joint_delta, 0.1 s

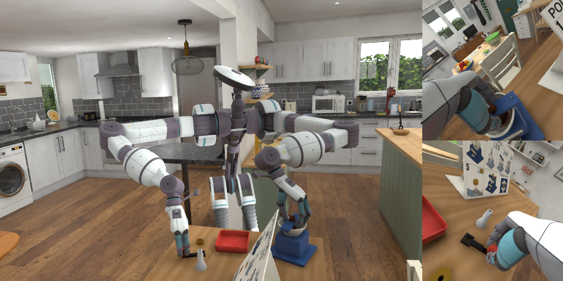R joints 122 76 -124 119 -137 47 -111, 638 -392 35, -1 2 -100, 100 -6 -1, 11, tips 22 42 153, 33 75 155, 8 73 154. L joints 110 26 -95 105 55 -103 119, 721 26 140, -1 0 -100, -74 -67 1, 34, tips 22 -31 153, 33 -85 155, 9 -86 155. Torso joints 482. Base. Camera 1728 -460 691, -96 18 -20, 19 98 -5

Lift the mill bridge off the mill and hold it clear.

R500499500499501500499489t501514496i499491497m501495498 L503499497500503502501484t500492498i500504499m500505499 B500500500
